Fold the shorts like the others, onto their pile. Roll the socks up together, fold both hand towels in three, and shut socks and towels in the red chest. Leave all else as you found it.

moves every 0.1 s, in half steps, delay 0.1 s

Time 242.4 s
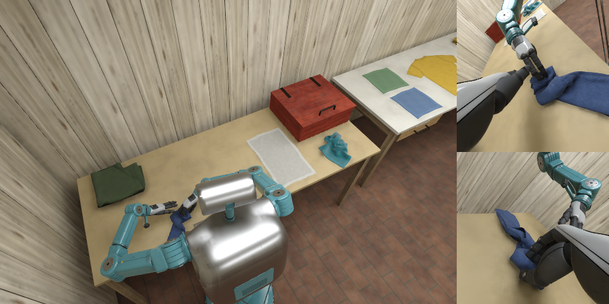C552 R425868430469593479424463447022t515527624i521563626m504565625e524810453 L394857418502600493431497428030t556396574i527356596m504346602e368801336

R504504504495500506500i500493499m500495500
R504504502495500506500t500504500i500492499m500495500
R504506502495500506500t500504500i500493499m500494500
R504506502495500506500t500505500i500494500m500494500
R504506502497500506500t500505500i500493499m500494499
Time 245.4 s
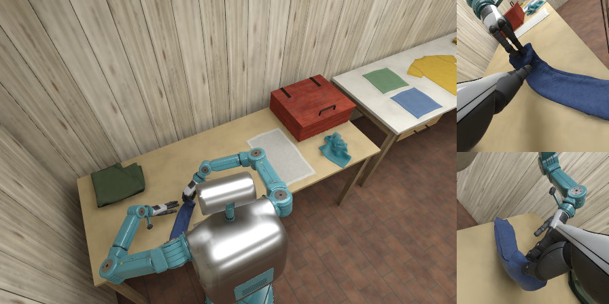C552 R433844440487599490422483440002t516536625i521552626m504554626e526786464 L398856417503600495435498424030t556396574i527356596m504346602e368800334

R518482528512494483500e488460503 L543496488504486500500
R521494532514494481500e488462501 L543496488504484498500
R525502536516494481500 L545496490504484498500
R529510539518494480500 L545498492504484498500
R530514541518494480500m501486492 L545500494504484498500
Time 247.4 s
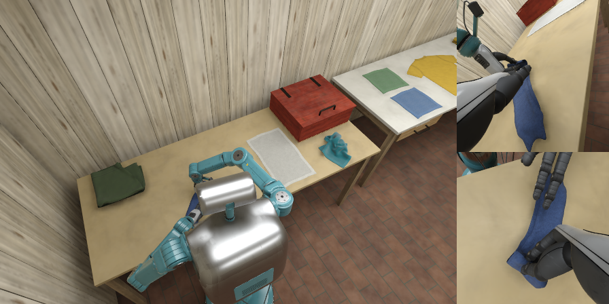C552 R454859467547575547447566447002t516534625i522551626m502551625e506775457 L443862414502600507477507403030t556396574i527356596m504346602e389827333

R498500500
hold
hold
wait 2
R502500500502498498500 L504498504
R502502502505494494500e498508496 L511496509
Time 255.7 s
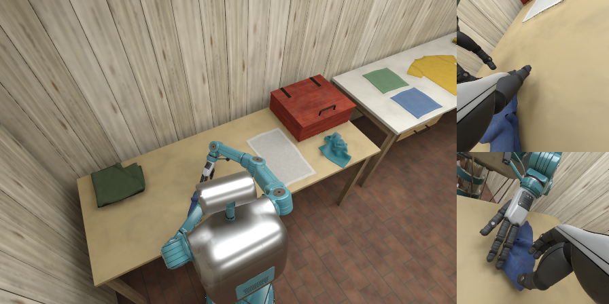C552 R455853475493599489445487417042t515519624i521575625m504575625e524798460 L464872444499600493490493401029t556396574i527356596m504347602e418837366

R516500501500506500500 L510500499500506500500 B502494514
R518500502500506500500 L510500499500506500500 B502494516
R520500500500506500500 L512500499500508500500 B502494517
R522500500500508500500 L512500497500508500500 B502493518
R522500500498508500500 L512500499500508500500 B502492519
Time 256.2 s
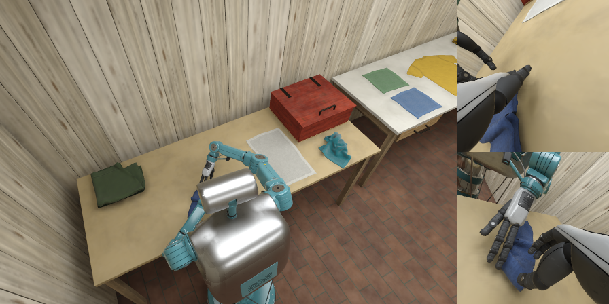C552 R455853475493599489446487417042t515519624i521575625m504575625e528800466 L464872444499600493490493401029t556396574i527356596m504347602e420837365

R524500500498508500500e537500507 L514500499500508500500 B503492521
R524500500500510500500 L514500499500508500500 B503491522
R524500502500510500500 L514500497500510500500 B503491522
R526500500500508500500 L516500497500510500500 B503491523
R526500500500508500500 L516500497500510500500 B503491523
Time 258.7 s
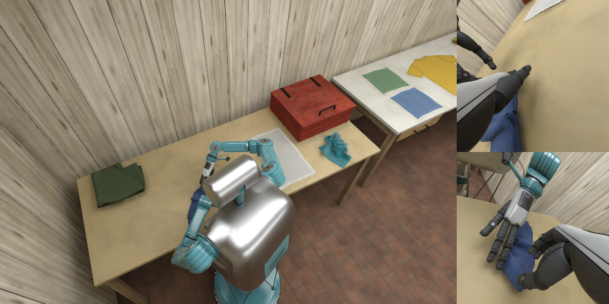C552 R455853475493599489446487417042t515519624i521575625m504575625e539802495 L463872444499600493491493401029t556396574i527356596m504347602e432836358

hold
R504500504496500504500
R505500509491500507500
R507504513487500509500
R507504515483502511500
R509508513481502512500
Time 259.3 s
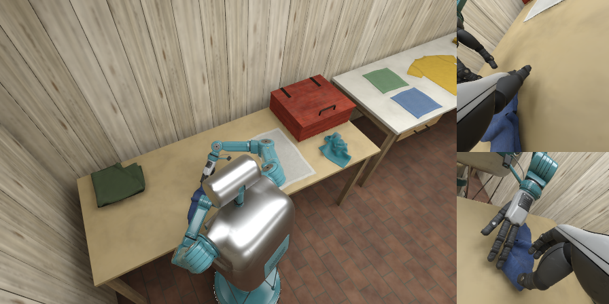C552 R456853476489598485446481418042t515519624i521575625m504575625e541803494 L463872444499600493491493401029t556396574i527356596m504347602e432836358

R507508511481500512500
R505510509481500512500
R503512506481502512500
R504514504481502512500
R504516504483500513500
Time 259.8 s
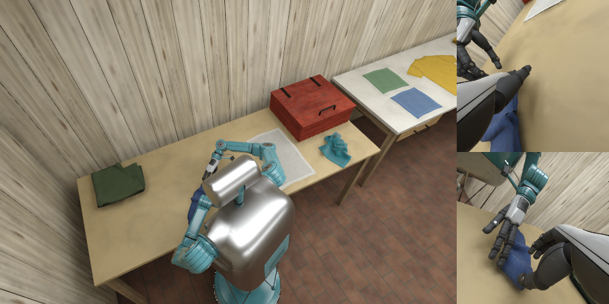C552 R457855478478592468449461423042t515519624i521575625m504575625e542808491 L463872444499600493491493401029t556396574i527356596m504347602e432836358

R502518504483500513500
R500520502481500512500
R498526496481500512500
R495532491483500513500 L500498500
R493530489485500509500 L502492498504498498500
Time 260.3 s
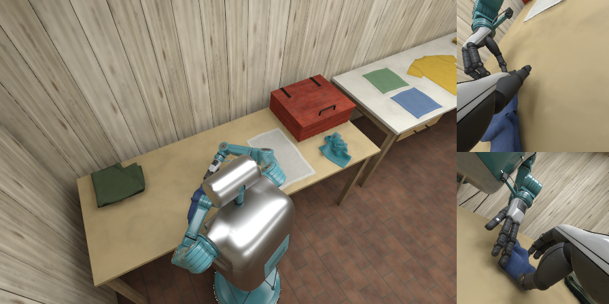C552 R457860478467581451455441433042t515519624i521575625m504575625e539815487 L463872444499600493491493401029t556396574i527356596m504347602e432836358

R495524491489500507500 L505486494508498497500
R497514494 L507484491512496495500
L509484491517494493500
L509492489517494493500
L511498487517494493500
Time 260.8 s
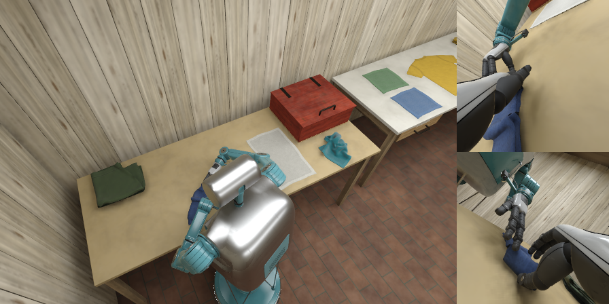C552 R456865476462574445459433438042t515519624i521575625m504575625e534819484 L465868443503600502494502400029t556396574i527356596m504347602e433838353

L509502487515494493500
L509502485515492493500
L509502485517492493500
L512502483517494493500
L510502483516494495500
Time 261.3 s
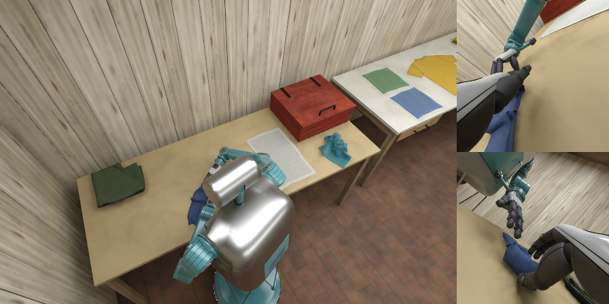C552 R456865476462575445458433438042t515519624i521575625m504575625e534819484 L468868439508598518501518402029t556396574i527356596m504347602e436841341

L510502483516494495500
L509502485512494495500
L507502487509496495500
L505502492506498497500
hold
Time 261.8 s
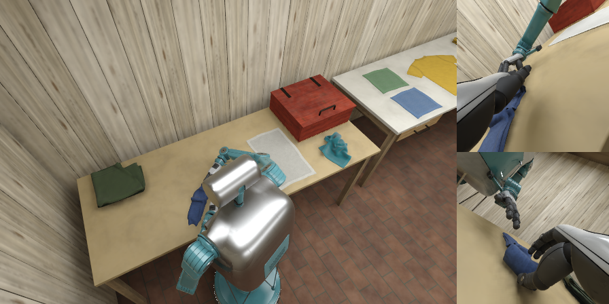C552 R456865476462575445458433438042t515519624i521575625m504575625e534819484 L470868436512595530507530405029t556396574i527356596m504347602e440842331

hold
hold
L496494500502498498500
L494488499506494497500
L492484501510492495500
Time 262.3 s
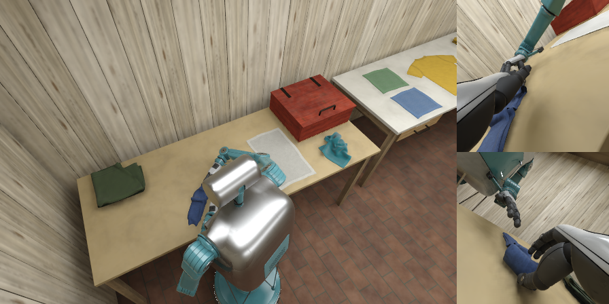C552 R456865476462575445458433438042t515519624i521575625m504575625e534819484 L470868435513594533509532406029t556396574i527356596m504347602e440842329

L492484501510492495500
L494486501511494493500
L492484501511494493500
L494484499509494495500
L494486499509494495500
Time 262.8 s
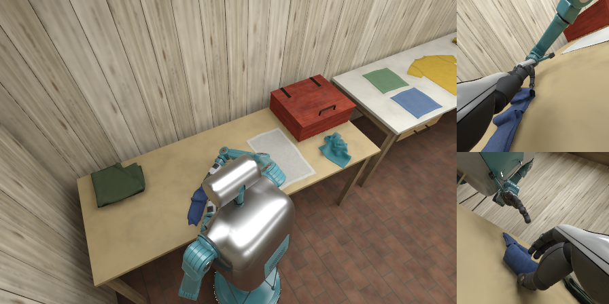C552 R456865476462575445458433438042t515519624i521575625m504575625e534819484 L468863436516589543517540410029t556396574i527356596m504347602e443842325

hold
hold
L500500502
hold
hold
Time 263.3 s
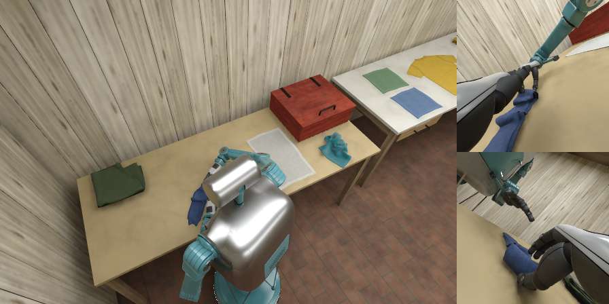C552 R456865476462575445458433438042t515519624i521575625m504575625e534819484 L467862436516587546520542412029t556396574i527356596m504347602e444842324

hold
R500502500491504505500t500505500i500495500m500495500
R502506500485504509500
R502506500t500505500i500495500m500495500
R500504502498502502500t500505500i500495500m500495500
R500504502i500495500m500495500
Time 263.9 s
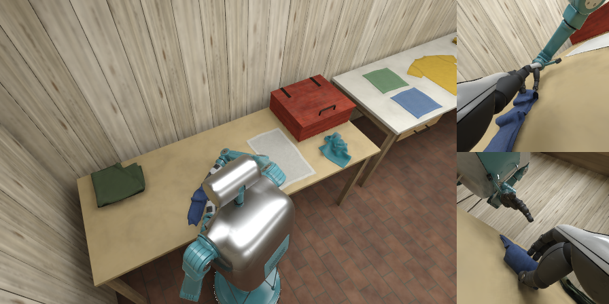C552 R456866476459569441460428443032t515523625i521570625m504571625e532820482 L467862436516587546520542412029t556396574i527356596m504347602e444842324

R502506502t500505500i500495500m500495500
Rt500505500i500495500m500495500
R500504500t500505500i500495500m500495500
R500506500t500505500i500495500m500495500
R500506502t500505500i500495500m500495500
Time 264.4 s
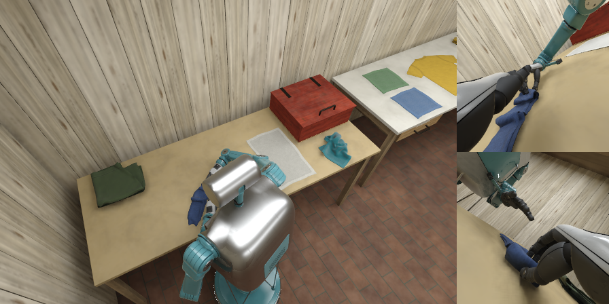C552 R456867476458569441460428444018t515530625i521562625m504563625e532820482 L467862436516587546520542412029t556396574i527356596m504347602e444842324

R502504502t500505500i500495500m500495500
R502504502t500506500i500495500m500494500
R502506502t500506500i500494500m500494500
Rt500507499i500493499m500494499
R500504500t500503499i500492499m500492499
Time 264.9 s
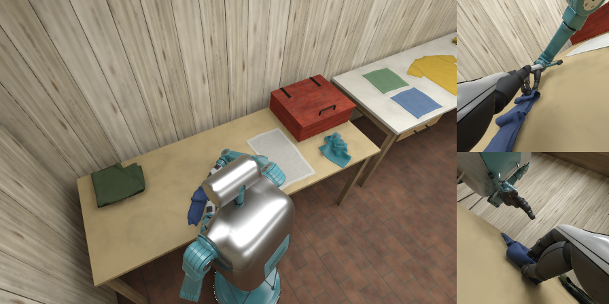C552 R456868477458569441460428444006t515535625i521557626m504556627e531821481 L467862436516587546520542412029t556396574i527356596m504347602e444842324

R500506500t500511496i499492497m500495497
Rt502526490i498483492m500490494
Rt504539482i497474487m501486492
Rt505543478i498472485m501484492
hold
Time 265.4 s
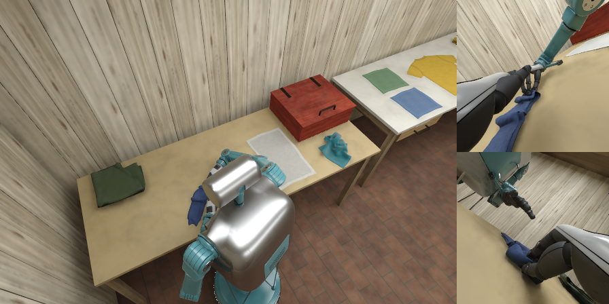C552 R456868477458569441460428444003t515537625i521555627m504555626e530821481 L467862436516587546520542412029t556396574i527356596m504347602e444842324

hold
R500500496502498498500 L502500496
R500496496507498495500 L507500495
R498492496511498493500e523488514
R498490496513498491500 L502500498
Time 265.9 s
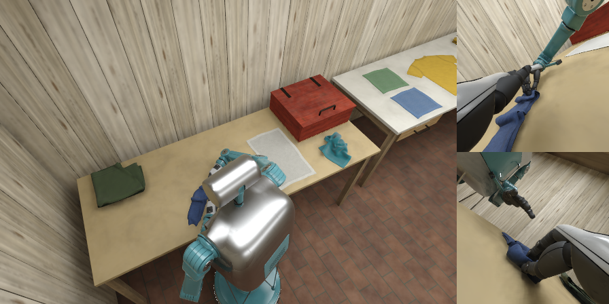C552 R456868477460571442459430442003t516537625i521554627m509555627e531820482 L468862436516587546520542412029t556396574i527356596m504347602e444842323

R498492498
R500496500502500498500
R500500500
hold
L498500500
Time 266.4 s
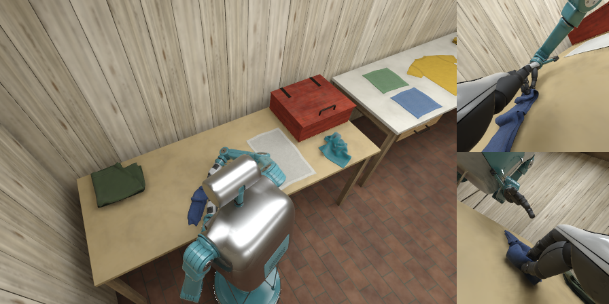C552 R456867476463576447457435438002t516537625i521554627m509555626e535818484 L468862435516587546520542412029t556396574i527356596m504347602e445842323

R500496500504500498500 L489500493500504500500
R500492502509500495500 L477498486500508500500
R500490502513498491500 L468498477498510500500
R500486504515498489500 L464500473498514498500
R500482504521498488500 L466498473498516498500e423462481
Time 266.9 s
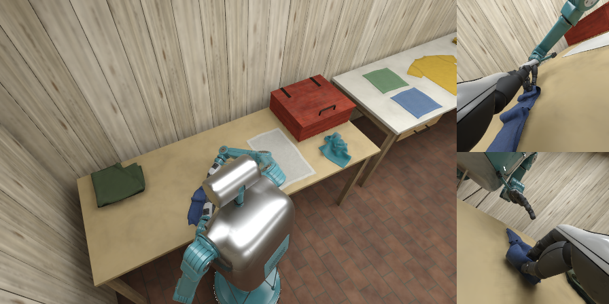C552 R456865477467581452454442433002t516537625i521554626m509555626e537817485 L463862432519588544515542410029t556396574i527356596m504347602e437840320

R502480504526498484500 L472498473498516500500e429462484
R500482502526498482500 L482500476500516500500e443464487
R498484500526498482500 L490500477500516500500
R498484498527496484500 L492500477500516500500
R500486498527496484500 L496500476498518500500
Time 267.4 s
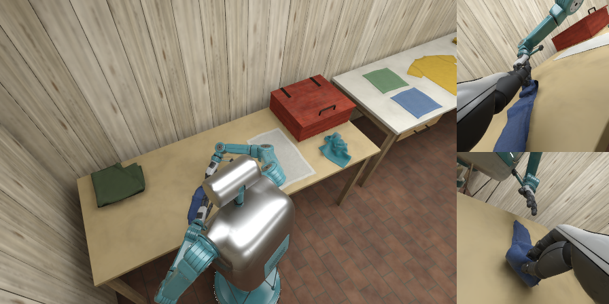C552 R457862478480593470449464422002t516537625i521554626m509554626e540809491 L458861426525588541502541409029t556396574i527356596m504347602e420830316

R498486498526496484500 L500500474498518500500
R498488498526496482500 L502500474500518498500
R498490496528496482500t504542477m496485492 L506500478500514498500
R496492496528496482500e479474512 L506500482500510500500
R496494496527496484500e475476510 L505500490500506500500
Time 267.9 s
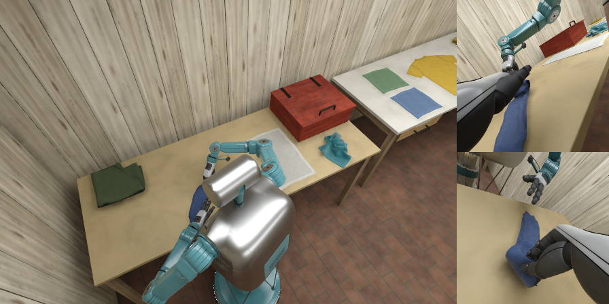C552 R457858478497600496448496414002t516537625i521553626m509554626e538803494 L458861418532588536488541410029t556396574i527356596m504347602e410822314

R496496496527496484500
R497498492527496484500
R497498490527496484500 L500500500
R493498487527496484500
R491500485527494484500
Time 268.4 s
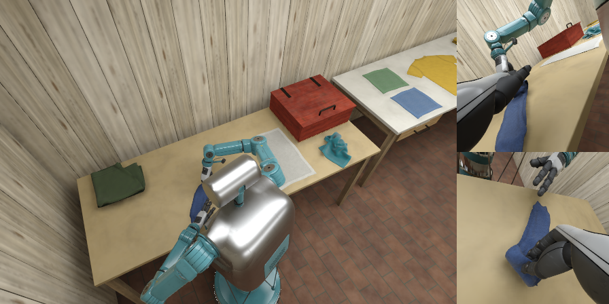C552 R456857477512597522453525415002t516536626i521553626m508554626e530798496 L459861418532588535486541410029t556396574i527356596m504347602e409820314

R491500483527494484500
R491500483527496486500
R491502483527496486500
R491504483529494487500
R491504483529494487500
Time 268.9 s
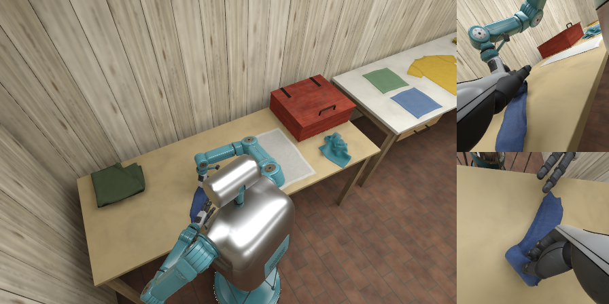C552 R455857474523586546462552423002t516536626i521553626m508553626e518796494 L459861418532588535486541410029t556396574i527356596m504347602e409820314

R492508481527494486500
R491508483525494488500
R493508485521496490500
R495506488515498493500
R497504492510498495500
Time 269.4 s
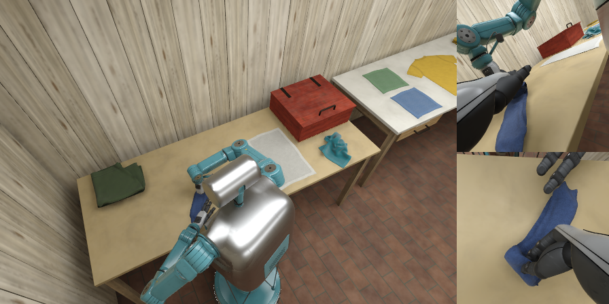C552 R453859471529570565472572436002t516536626i521553626m508553626e506797488 L459861418532588535486541410029t556396574i527356596m504347602e409820314

R498502498506498499500
hold
hold
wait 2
R499502494502498498500
R495504490504496496500
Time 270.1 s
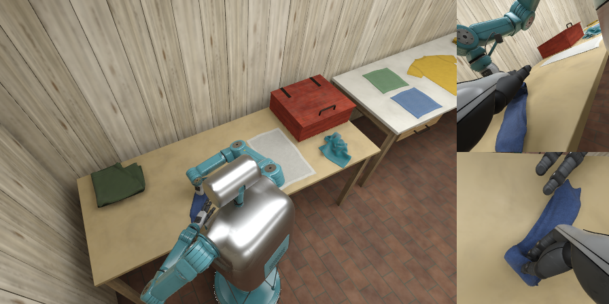C552 R452859470529567568473574438002t516536626i521553626m508553626e503797486 L459861418532588535486541410029t556396574i527356596m504347602e409820314

R493506487506496497500
R491506485508494497500
R491508483508494497500e477498484
R491510483506494497500
R491512485506494499500
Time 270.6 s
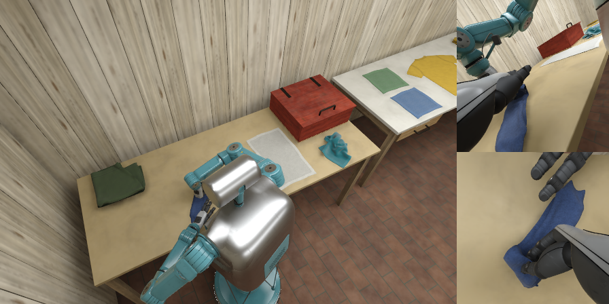C552 R451860467528562573478578442002t516536626i521553626m508553626e498797483 L459861418532588535486541410029t556396574i527356596m504347602e409820314

R491514483504492498500
R491516485502494500500
R493518485502494500500
R495518486
R495516488500496500500
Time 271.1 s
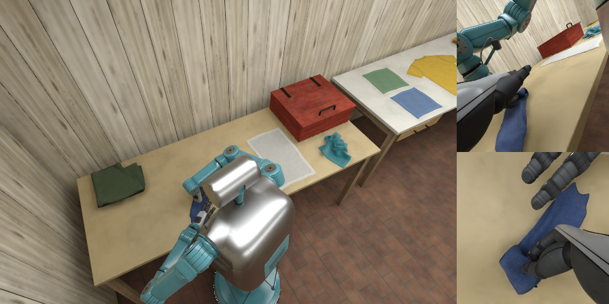C552 R448864463524559577482581443002t516536626i521553626m508553626e494799479 L459861418532588535486541410029t556396574i527356596m504347602e409820314

hold
hold
R500500500
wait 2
R500498502t502531485i499484492m497491495
R502496502t500509495i500500497m496504499
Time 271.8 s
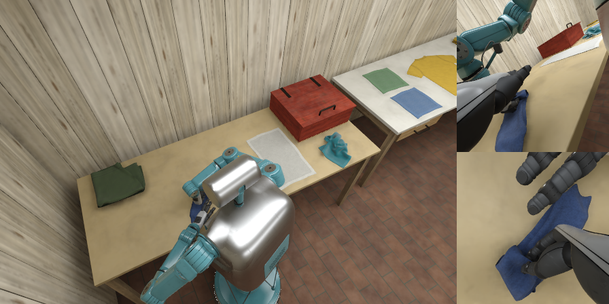C552 R447866461523559577483581443002t516536626i521553626m508553626e494800477 L459861418532588535486541410029t556396574i527356596m504347602e409820314

R502494504t498493498i498515500m497512499
Rt498490499i495515500m498513499
R500496504t499488500i497513500m499511500
R502496504t500494501i499504500m499508501
R502496504t500499500m500507501
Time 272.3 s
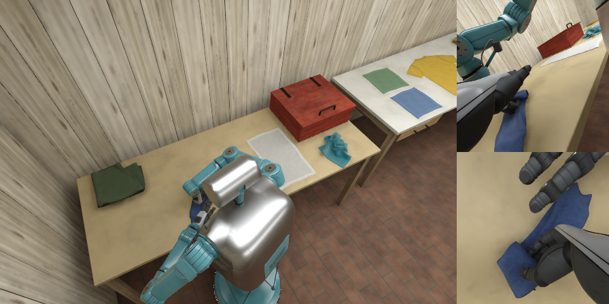C552 R448865462523559577483581443023t515527624i521567625m504564624e494799478 L459861418532588535486541410029t556396574i527356596m504347602e409820314

R500496502i500498500m500506501
R500496502t500501500
Rm500503501
R497498490m500501501
R494498475m500500501
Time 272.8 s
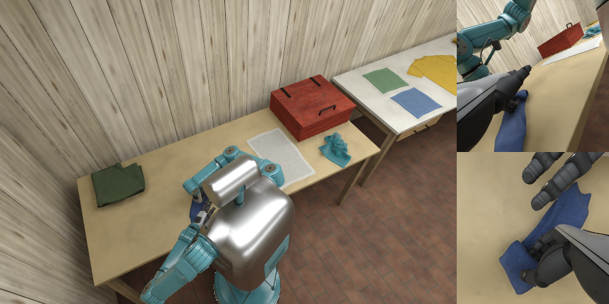C552 R448864463523559577483581443028t515526624i521567625m504570625e494799479 L459861418532588535486541410029t556396574i527356596m504347602e409820314

R493496471498500500500m500499501
R494492477494502501500
R497482490486504505500m500498500
R498472500477504508500m500497499
R500466504473504508500
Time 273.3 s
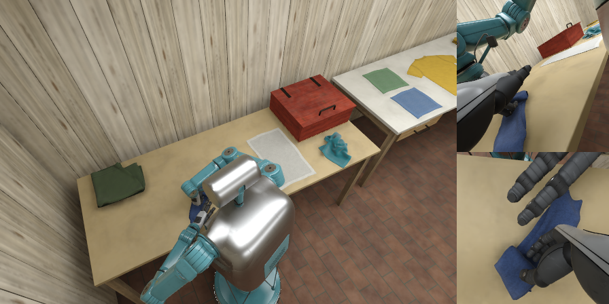C552 R446862457523564574481577439027t515526624i521567625m504569626e493799478 L459861418532588535486541410029t556396574i527356596m504347602e409820314

R502468504473506508500
R500476504473506510500
R502484504475506510500
R501488506475506510500
R501490510475506512500
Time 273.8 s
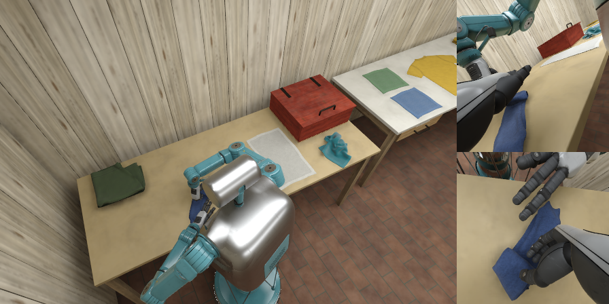C552 R446855457520581555472558424026t515526624i521567625m504567625e502798485 L459861418532588535486541410029t556396574i527356596m504347602e409820314

R503490512475506512500
R505492514475506510500
R505494516475506510500
R504494518475506512500
R506494521475506512500
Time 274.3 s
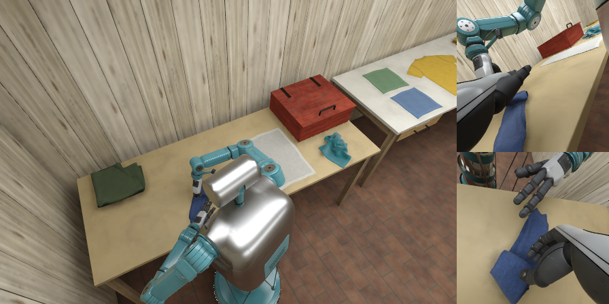C552 R447853460513593533463536414026t515526624i521567625m504567625e513799490 L459861418532588535486541410029t556396574i527356596m504347602e409820314

R506496523475506512500
R506496525475506512500e541502512
R506496527475508512500
R507498529475508512500
R508500527475506510500
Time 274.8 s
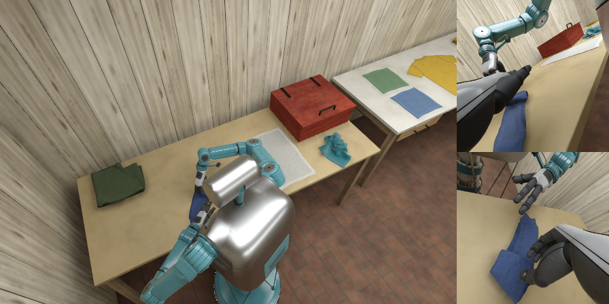C552 R448852465503599510455510411026t515526624i521567625m504567625e525801493 L459861418532588535486541410029t556396574i527356596m504347602e409820314

R508498525479504510500
R506500523481504508500
R504500518485504507500
R503500514490504505500
hold
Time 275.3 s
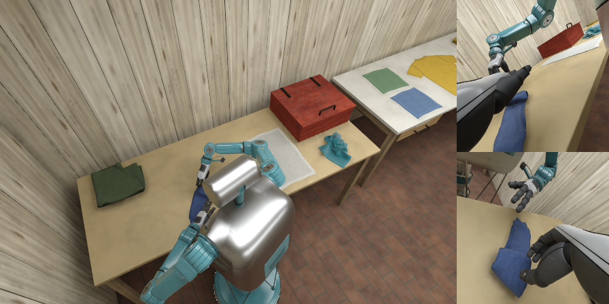C552 R450852471494599491451489414026t515526624i521567625m504567625e532803493 L459861418532588535486541410029t556396574i527356596m504347602e409820314

R500500502
R500500500
hold
Rt500497500i500503500m500503500
R504502504496500502500t500494500i500506500m500506500
R505504509492500503500
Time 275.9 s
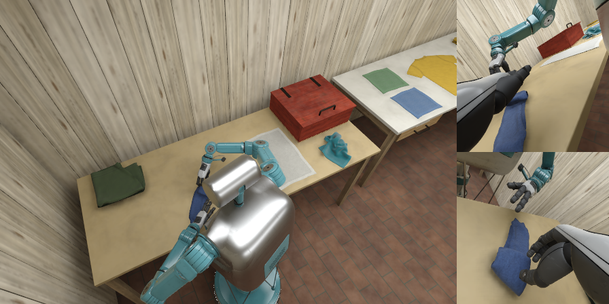C552 R450852472493599488450486414029t515525624i521568625m504569625e532804493 L459861418532588535486541410029t556396574i527356596m504347602e409820314

R505508510487502507500
R505512510485502509500
R505516509485502509500
R505518507485502509500
R503522506485502509500
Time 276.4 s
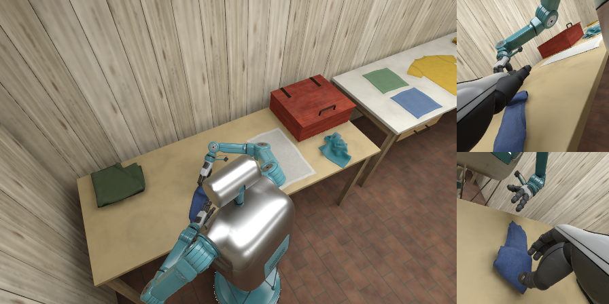C552 R451854474487597478450474417037t515521624i521573625m504573625e535807492 L459861418532588535486541410029t556396574i527356596m504347602e409820314

R504524504485502509500
R502526502485502509500
R502528502487502507500
R500530500
R496530496500500500500
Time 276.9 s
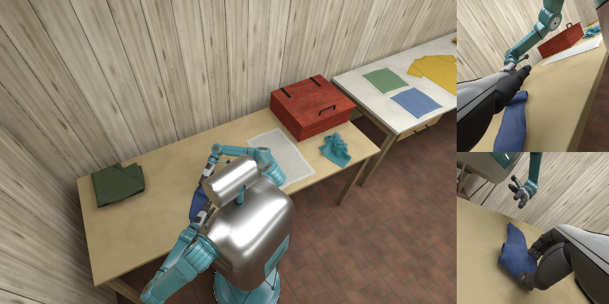C552 R451861474479591465451459423037t515521624i521573625m504573625e535812488 L459861418532588535486541410029t556396574i527356596m504347602e409820314

R495530491506500497500
R495526490508500497500
R497514494
hold
R500500500
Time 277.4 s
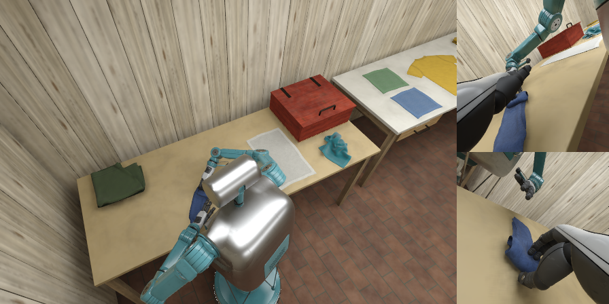C552 R450867473480593468451462421037t515521624i521573625m504573625e533815487 L459861418532588535486541410029t556396574i527356596m504347602e409820314

hold
Rt500503500i500498500m500497500
R502502502498500502500t500506500i500496500m500495500
R502502504494502503500m500495500
R501502506491502505500t500504500i500496500m500495500
R504502504491500505500t500504500i500496500m500495500e498500500
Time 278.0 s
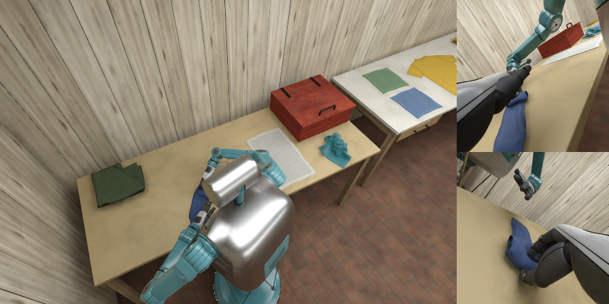C552 R451867473478591466451459423028t515526624i521569625m504568625e533815486 L459861418532588535486541410029t556396574i527356596m504347602e409820314

R504502504492500503500t500504500i500496500m500495500
R503502506494500503500t500504500i500496500m500495500
R502504504491500505500t500504500i500495500m500495500
R502504502491500505500t500504500i500495500m500494500
R502504504491500505500t500504500i500495500m500494500
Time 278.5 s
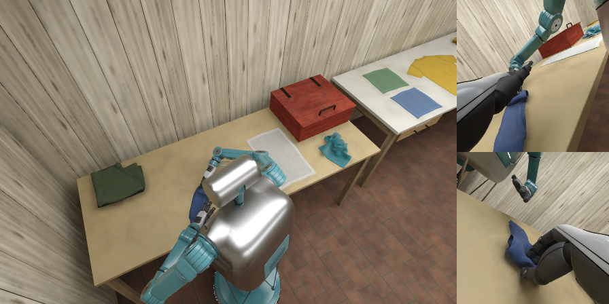C552 R451868474474587459453451427016t515531624i521563625m504561626e532816485 L459861418532588535486541410029t556396574i527356596m504347602e409820314

R504504504493500505500t500505500i500494500m500494500
R504504504493500505500t500505500i500494500m500493499
R504504504492500503500t500506500i500493500m500493499
R502506504492500503500t500507499i500492499m501492498
R502506502494500503500t500502499i500491498m501497498
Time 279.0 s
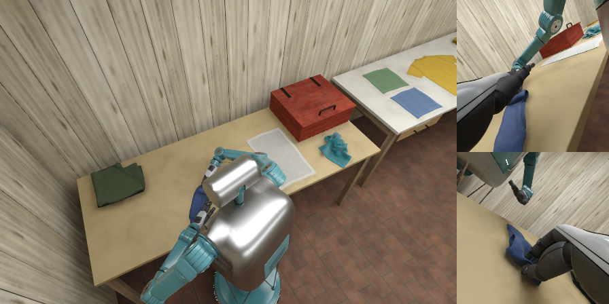C552 R452868475470583452455444430007t515535625i521558627m503555627e531817484 L459861418532588535486541410029t556396574i527356596m504347602e409820314

Rt500505499i500494498m501496498
Rt501519494i499486495m500491496
R500504500500500500500t503532486i498478490m501486493
R500504500t505540478i498472485m501482490
Rt505539479
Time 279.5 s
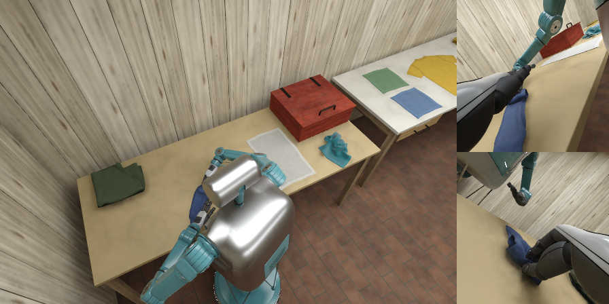C552 R452868475468581450457441432003t515537625i522555626m505556627e529818483 L459861418532588535486541410029t556396574i527356596m504347602e409820314

hold
Ri498473486m500482491
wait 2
Rt505539479
Ri498472486
hold
R500502502502500498500 L500500496
